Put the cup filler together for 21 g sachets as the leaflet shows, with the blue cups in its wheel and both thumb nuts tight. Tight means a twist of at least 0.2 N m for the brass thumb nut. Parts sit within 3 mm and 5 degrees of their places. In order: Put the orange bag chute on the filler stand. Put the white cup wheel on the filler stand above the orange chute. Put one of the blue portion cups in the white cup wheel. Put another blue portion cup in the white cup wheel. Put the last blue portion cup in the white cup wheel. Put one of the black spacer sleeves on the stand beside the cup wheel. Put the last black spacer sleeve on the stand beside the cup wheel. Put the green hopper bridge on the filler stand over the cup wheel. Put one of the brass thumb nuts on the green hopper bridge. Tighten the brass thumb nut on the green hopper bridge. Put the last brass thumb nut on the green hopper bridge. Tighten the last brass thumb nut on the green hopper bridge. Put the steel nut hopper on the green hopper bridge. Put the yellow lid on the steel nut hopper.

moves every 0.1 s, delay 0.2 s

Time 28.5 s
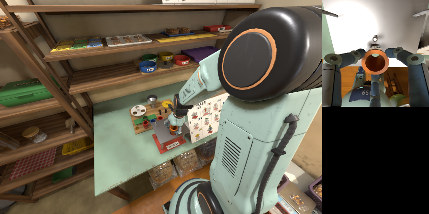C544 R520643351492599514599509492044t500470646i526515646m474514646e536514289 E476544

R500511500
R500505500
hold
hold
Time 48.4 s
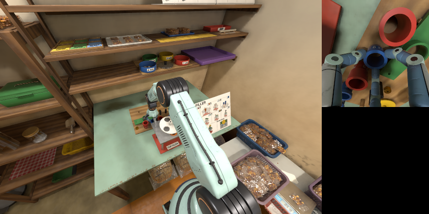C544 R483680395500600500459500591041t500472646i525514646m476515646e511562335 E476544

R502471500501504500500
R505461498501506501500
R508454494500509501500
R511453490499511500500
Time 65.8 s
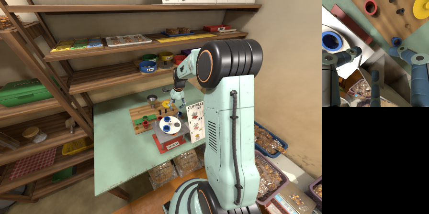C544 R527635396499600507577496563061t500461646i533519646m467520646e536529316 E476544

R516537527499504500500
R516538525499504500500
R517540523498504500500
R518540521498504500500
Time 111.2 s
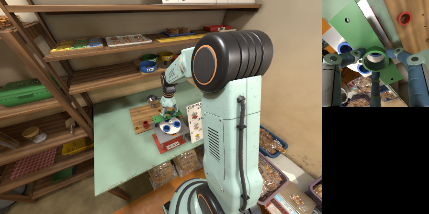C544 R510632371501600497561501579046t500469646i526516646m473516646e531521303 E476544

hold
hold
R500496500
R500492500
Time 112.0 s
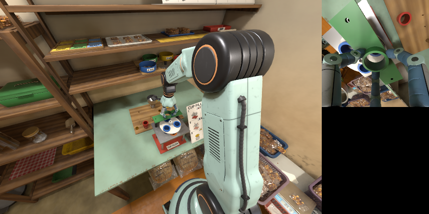C544 R511631371501600497561502579046t500469646i526517646m473516646e531521302 E476544

R500500500501499500500
R500499499503499500500
R500499499
hold
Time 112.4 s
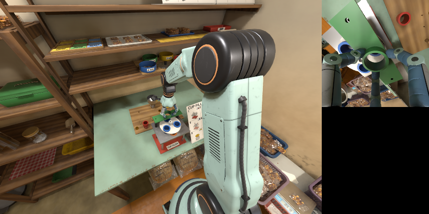C544 R511631370501600499561500580046t500469646i526517646m473516646e531520301 E476544

hold
hold
R500501500500499500500
R500502500i483492494m518491493
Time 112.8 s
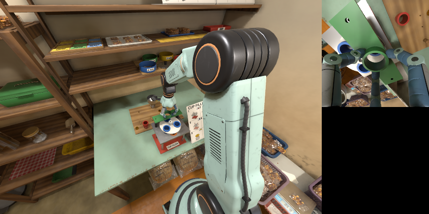C544 R511631370501600500561499580046t500469646i526517646m473516646e531520301 E476544

R500502500
R500502500499500500500
R500502500
R500503500
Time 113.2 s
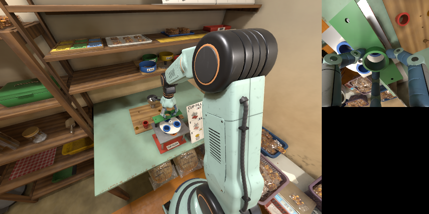C544 R510631371501600499560500580046t500470646i526517647m473517646e531521302 E476544

R500503500
R500503500t500513495i482492493m516491494
hold
hold
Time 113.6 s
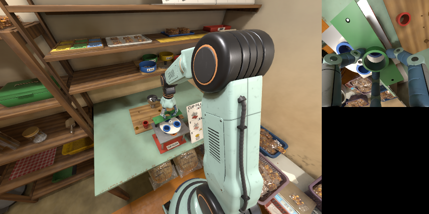C544 R510632371501600499560500580046t500469646i526516647m474517646e531521302 E476544

R500501499
hold
R501501499500501500500
hold
R501501499499501501500
hold
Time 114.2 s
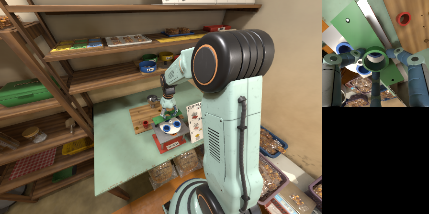C544 R511633370502600500560499580046t500469646i526517647m473517646e531521302 E476544

R500499499m517490493
hold
hold
hold
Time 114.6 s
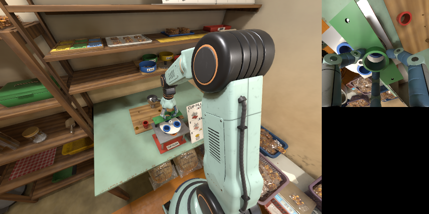C544 R511633370501600499561500579046t500470646i526517647m473517646e531521302 E476544

R500502500
R500504501
R500505501
R500506501m517491494
R500506500
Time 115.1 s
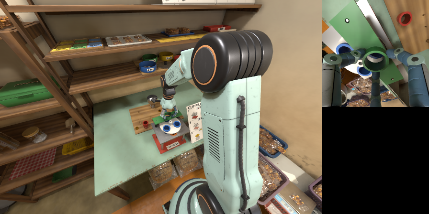C544 R511634370501600499561500579046t500470646i526517647m473517646e530521303 E476544

R500504500
R500503500
R500503500
Rm518490493
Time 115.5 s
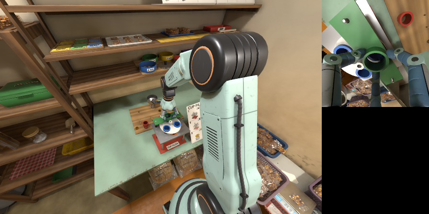C544 R511636370501600499561500579046t500470646i526517647m473517646e530522304 E476544

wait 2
Rt500506498i491495497m509495497
Rt500501500i499500500m501500500
Rt500498500i502501500m498501500
Rt500496500i503502500m497502500
Rt500493500i506503500m494503500
Rt500493500i506502500
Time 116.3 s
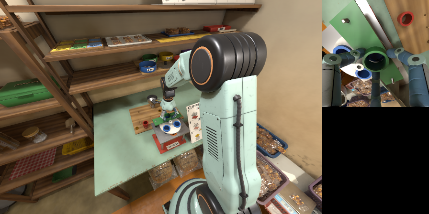C544 R510637370501600499561500579051t500467646i528518647m471518647e530522304 E476544

Rt500496500m497501500
Ri502500500
hold
hold
R500492500
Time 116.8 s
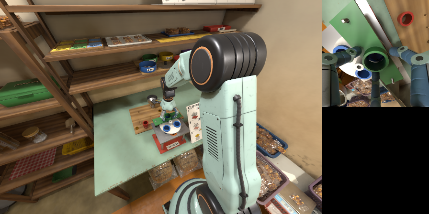C544 R510637370501600499561500579062t500461646i533520647m467520647e530522304 E476544

R499485500501500500500
R494483502503496500500
R488486506504491501500
R481488510505487501500
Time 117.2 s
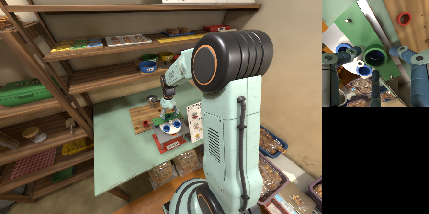C544 R509632371501600501559498581062t500461646i533520647m467520647e530520301 E476544

R476492512506485501500
R473498512506484501500
R472505512506484501500
R471511513505483501500
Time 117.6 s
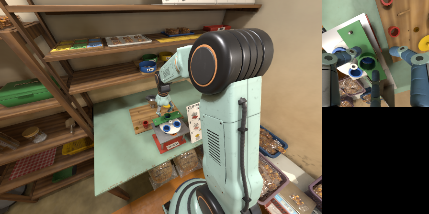C544 R499628376499600509540492591062t500461646i534520647m467520647e528521301 E476544

R471516512504483501500
R470521511503483501500
R470524509502483500500
R470526508502483499500
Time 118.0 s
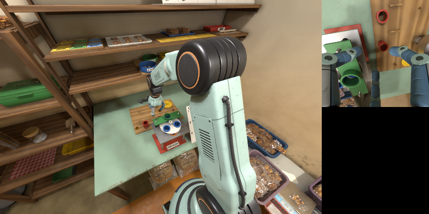C544 R486635381495599514516487598062t500461646i534520647m467520647e521526307 E476544

R471528507501483499500
R471529505500482498500
R471530504500482498500
R472529503500483498500
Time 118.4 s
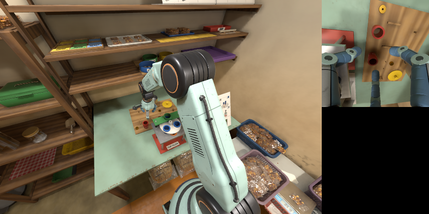C544 R473647384494599513489486598062t500461646i534520647m467520647e513535315 E476544

R473530501499483498500
R474532499497483497500
R475533498496484497500
R476533496496484497500
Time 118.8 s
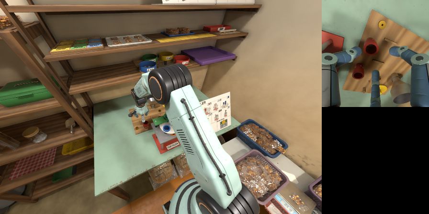C544 R461661385495599509463490592062t500461646i534520647m467520647e504547321 E476544

R478532494496484497500
R482526494496487498500
R487520495496490498500
R494510497
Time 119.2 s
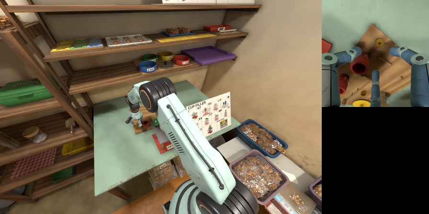C544 R452674382499600502443498582062t500461646i534520647m467520647e495560325 E476544

R498504499
hold
hold
R498508503t500505501i495496500m505496500
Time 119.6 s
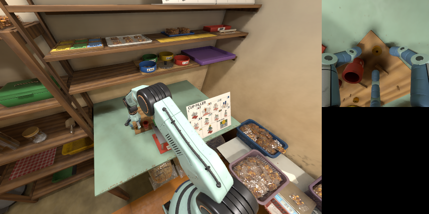C544 R450677381500600500439500579062t500461646i534520647m467520647e494563326 E476544

R497517505t500511501i490493500m510493500
R498521503t500508500i493496500m507495500
R499519501i494496498m506497498
R500515500t500503500i497498500m503498500
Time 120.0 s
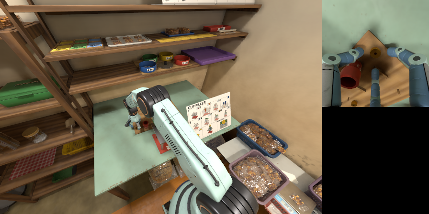C544 R449683382500600500439500579045t500470647i527515647m473515647e493568328 E476544

R500509500t500505498i494497498m505497498
R500504500t500510497i489494496m510494497
Rt500502500i498499500m502499500
Rt500504499i495497498m505497498
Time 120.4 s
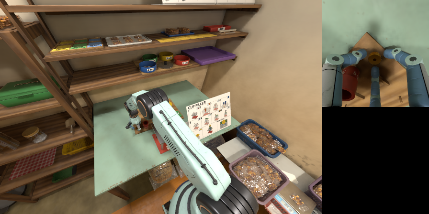C544 R449688383500600500439500579033t500475645i520512645m479512645e492572329 E476544

R500500500t500495502i506503503m495503503
Rt500502501i499500502m501500502
Ri500500502
Ri497498501m503498501
